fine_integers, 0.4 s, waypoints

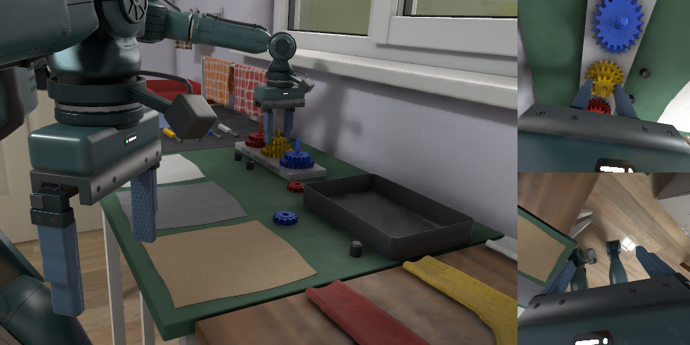R 334 -113 130, 0 0 -100, 0 -100 0, 110. L 334 621 61, 0 0 -100, -77 -64 0, 39. Base. Camera 530 -422 327, -21 92 -32, 97 23 3
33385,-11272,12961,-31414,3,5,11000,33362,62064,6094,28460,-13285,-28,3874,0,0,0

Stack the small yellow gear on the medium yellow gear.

33389,-11275,12961,-31413,2,4,11000,33365,62059,6089,28462,-13283,-24,5274,1,2,1
